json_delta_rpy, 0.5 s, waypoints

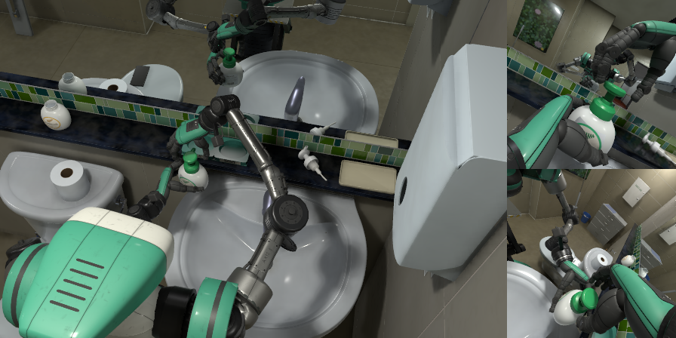R 501 -7 1182, -1 0 -100, -23 97 0, 66, tips 15 6 125, 21 87 126, 4 88 125, -13 87 122, -27 89 109. L 511 -10 1080, 54 -79 -29, -84 -49 -24, 78, tips 14 1 125, 21 -97 127, 4 -86 125, -13 -90 122, -28 -91 108. Base. Camera -324 -346 2310, 58 11 -80, 20 -98 1

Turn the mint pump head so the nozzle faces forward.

{"right": {"position": {"x": 3.6, "y": 1.7, "z": -2.4}, "grip": 0.36, "thumb": {"thumb_x": 0.1, "thumb_y": 16.0, "thumb_z": 0.1}, "index": {"index_x": 0.0, "index_y": -15.5, "index_z": 0.0}, "middle": {"middle_x": -0.6, "middle_y": -15.4, "middle_z": 0.1}, "ring": {"ring_x": 0.0, "ring_y": -15.5, "ring_z": 0.1}, "little": {"little_x": 0.3, "little_y": -14.0, "little_z": -0.4}}, "left": {"position": {"x": -1.1, "y": 0.6, "z": 0.6}, "rotation": {"roll": 0.3, "pitch": 0.6, "yaw": 0.0}, "grip": 0.66, "thumb": {"thumb_x": 2.3, "thumb_y": -35.6, "thumb_z": -0.9}, "index": {"index_x": -0.8, "index_y": 12.7, "index_z": 2.1}, "middle": {"middle_x": 0.4, "middle_y": 11.4, "middle_z": -2.1}, "ring": {"ring_x": 0.0, "ring_y": -0.2, "ring_z": 0.0}, "little": {"little_x": 0.2, "little_y": -0.4, "little_z": -0.1}}, "base": {"forward": -0.1, "left": 0.2, "turn_left": 0.0}}
